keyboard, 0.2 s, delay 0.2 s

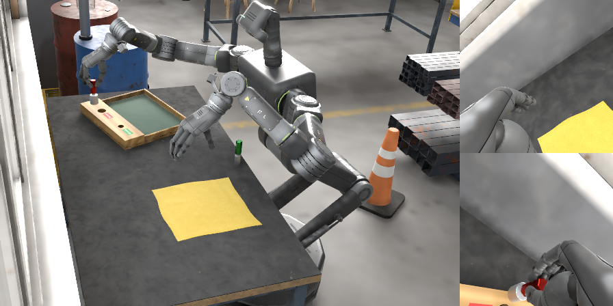R -425 916 1889, -4 100 -1, -94 -4 -34, 8, tips 16 36 123, 21 57 124, 4 63 125, -12 56 122, -28 58 109. L -41 852 1382, 0 100 0, 90 0 43, 96, tips 15 12 123, 21 -106 124, 4 -106 125, -13 -107 122, -28 -104 102. Base. Camera 1074, 4 53 85, 100 -8 0

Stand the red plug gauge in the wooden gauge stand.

R> d1 f8 w1 x8
